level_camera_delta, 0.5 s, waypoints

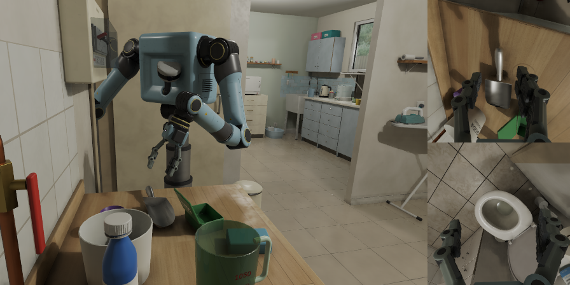R -756 347 1121, 0 100 0, 86 0 -51, 104. L -160 308 849, -37 90 -22, 83 43 36, 54. Camera 407, 1 25 97, 100 -4 0

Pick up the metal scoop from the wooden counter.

R500500500 L470576483499498501481
